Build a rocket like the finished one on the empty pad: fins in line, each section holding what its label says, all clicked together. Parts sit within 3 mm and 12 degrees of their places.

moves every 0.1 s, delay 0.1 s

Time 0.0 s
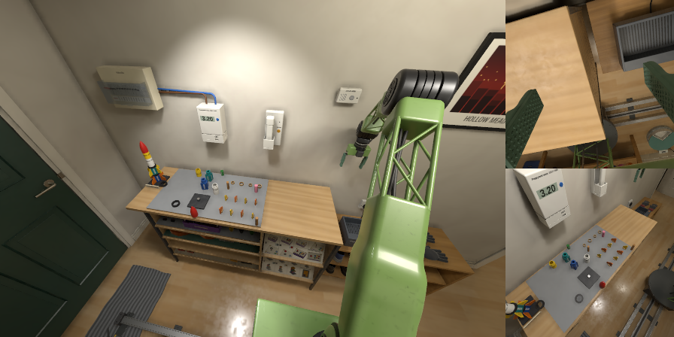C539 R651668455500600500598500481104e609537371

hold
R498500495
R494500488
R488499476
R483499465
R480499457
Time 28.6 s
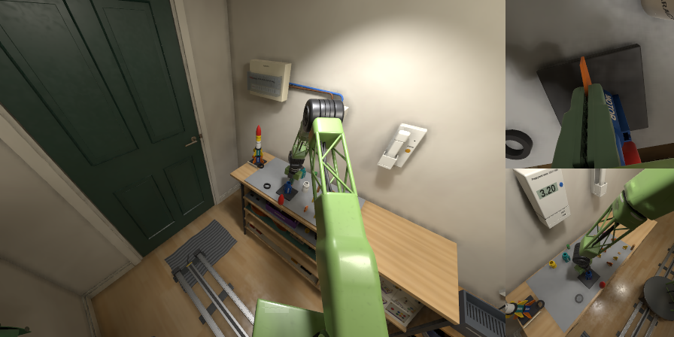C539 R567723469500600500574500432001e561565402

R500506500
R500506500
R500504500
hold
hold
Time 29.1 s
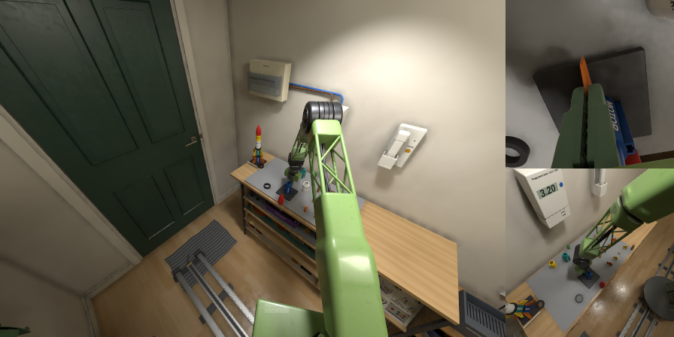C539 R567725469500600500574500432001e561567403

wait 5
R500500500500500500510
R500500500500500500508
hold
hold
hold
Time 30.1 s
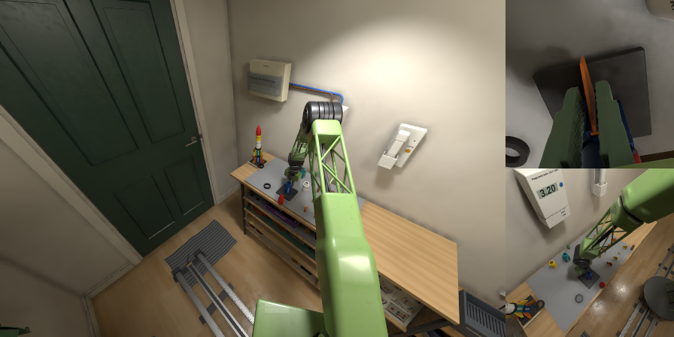C539 R567726469500600500574500432014e561567403

hold
R500490500
R500478500
R500465500
R501459497500500500504
R504463486
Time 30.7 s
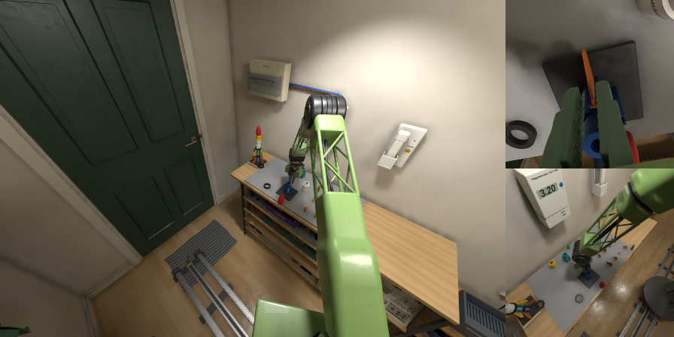C539 R567717469500600500574500432014e561561400

R507473472
R512487456
R515496443
R517502436499501500500
R517506436
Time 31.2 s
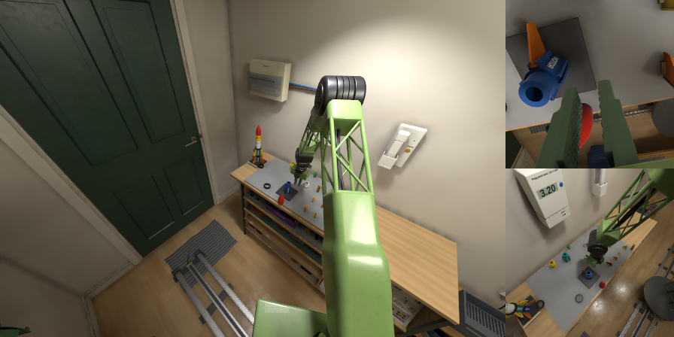C539 R572705447500600501573500432018e564544389

R516508439
R514507445
R511505458
R507504472
R503502486
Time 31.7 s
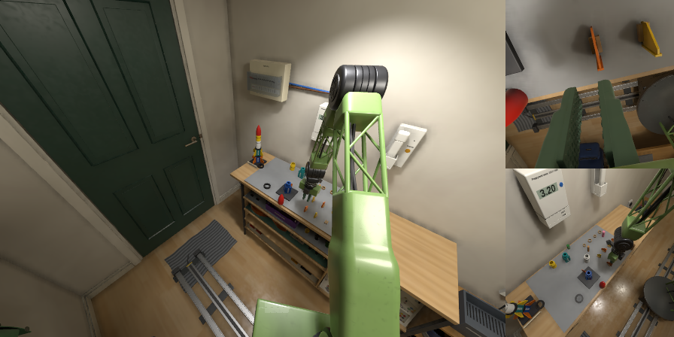C539 R579708419500600500573500432018e572536382

hold
R501500500
hold
hold
hold
R502507502
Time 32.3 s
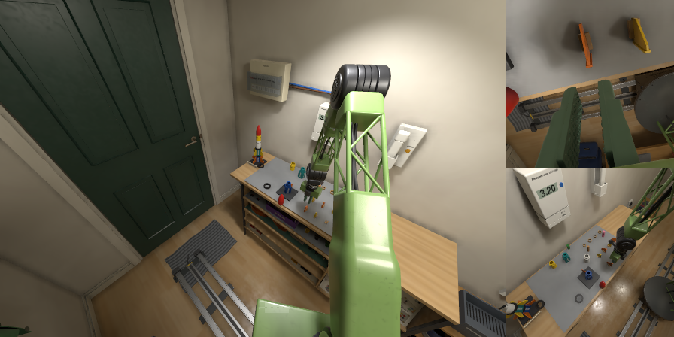C539 R580709417500600500573500432018e573535382

R505515505
R508526509
R510533510
R508534508
R504530504
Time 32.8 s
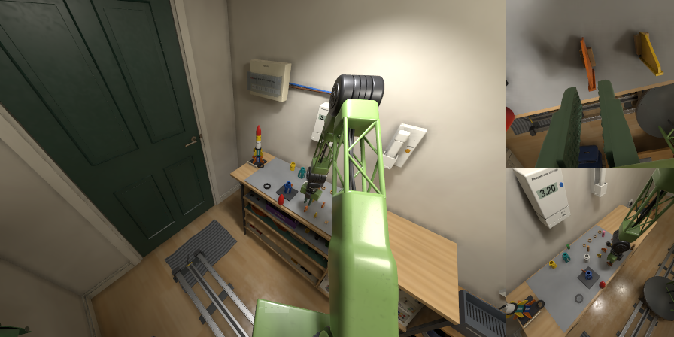C539 R583719420500600500573500432018e576545388

R501522501
R500516500
R500509500
hold
hold
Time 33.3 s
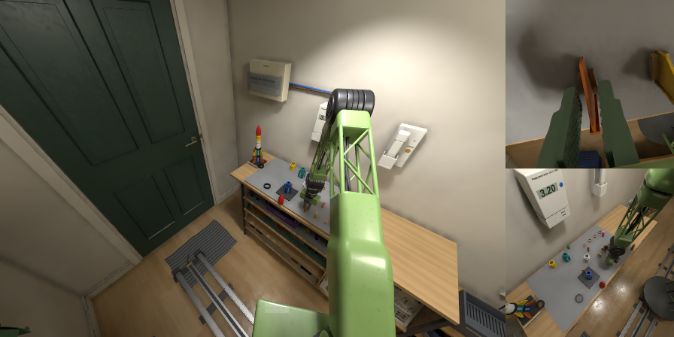C539 R584730421500600500573500432018e578554394

hold
R500500500500500500482
hold
hold
hold
hold
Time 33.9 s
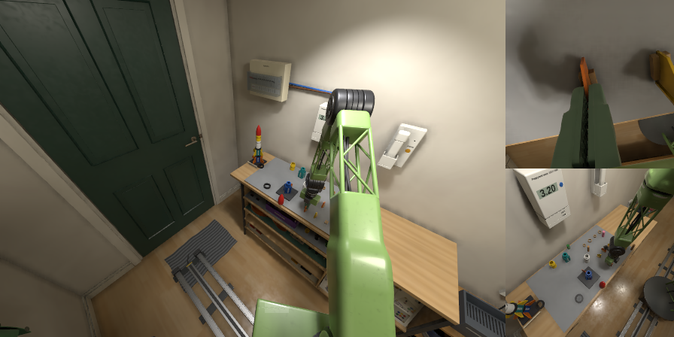C539 R584730421500600500573500432002e578554394

hold
R500492500
R500484500
R500472499
R499465500500501500500
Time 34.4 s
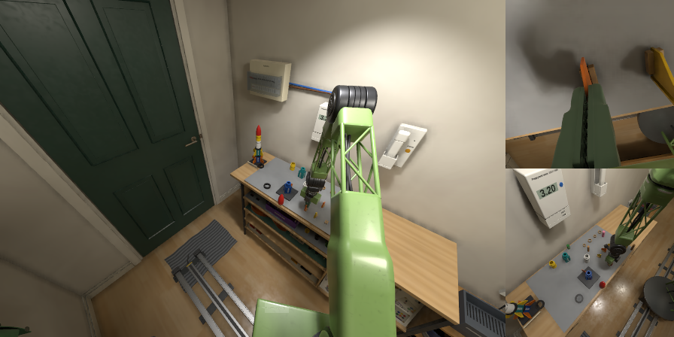C539 R584725421500600500573500432001e578551392

R499460502500503500500
R497460505500506500500
R494469513500516500500
R490479520500527500500
R487489525499534500500
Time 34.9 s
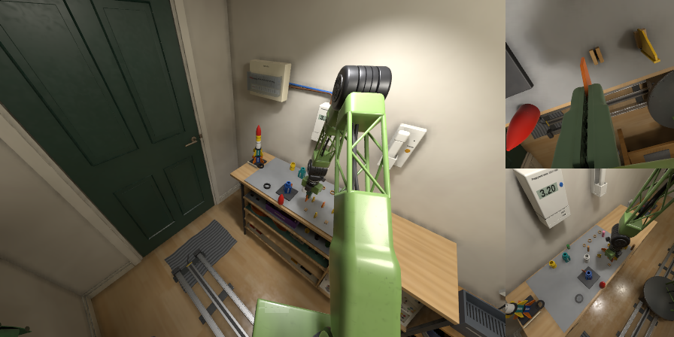C539 R582706425500600500559500420001e574536383

R487493526500535500500
R488496523501531500500
R490498520501527500500
R492500516500522500500
R493501514500519501500
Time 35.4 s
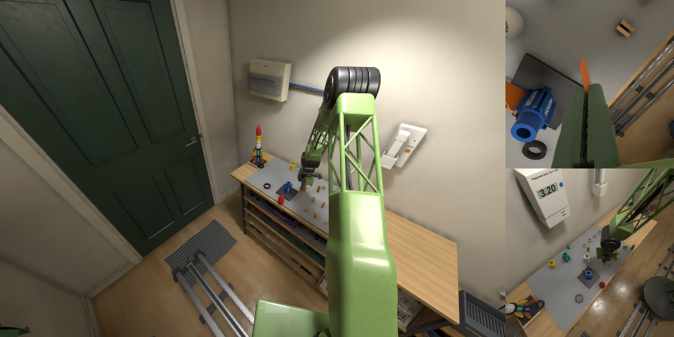C539 R576703437500600500506500400001e568537384

R491501517500523500500
R489501521500529500500
R487503524501532500500
R488505524501533500500
R489507520500528500500
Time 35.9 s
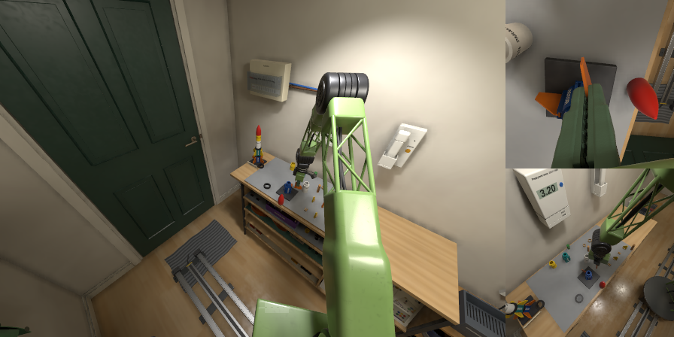C539 R571704447500600500457500410001e564541388

R491509516500521500500
R495510510501514500500
R497510505501508500500
R499507503500504500500
hold
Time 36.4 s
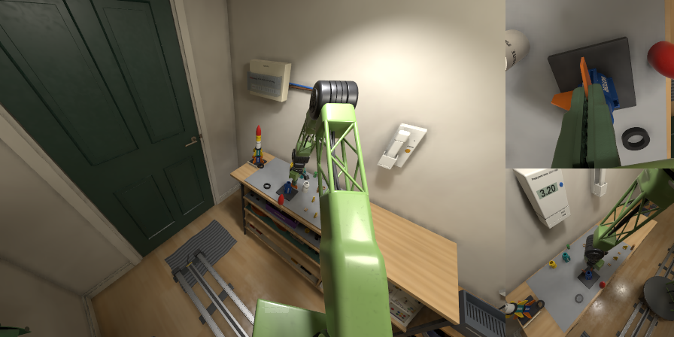C539 R567709454500600500432500427001e562548392

hold
hold
hold
R500502499
R500504499
R501506500500499500500
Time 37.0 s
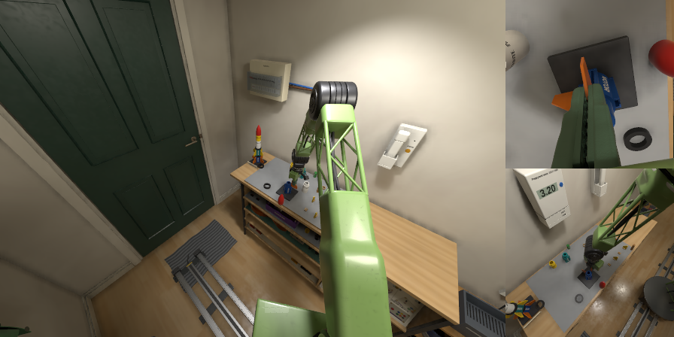C539 R567710454500600500432500427001e562548393

R501506500
R500506500
R499506500
R500506500
R500506500
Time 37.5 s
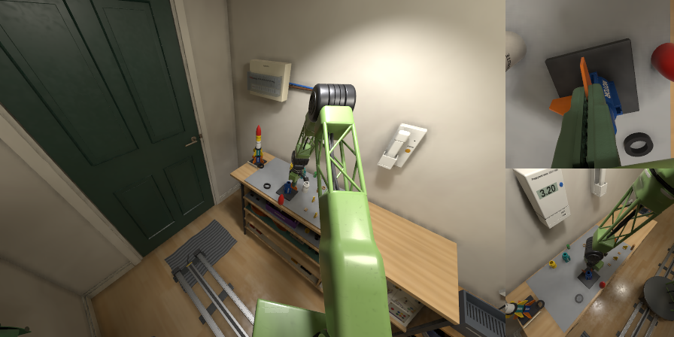C539 R567713454500600500432500426001e562551394

R500506500
R500506500
R500506500
R500505500
R500505500
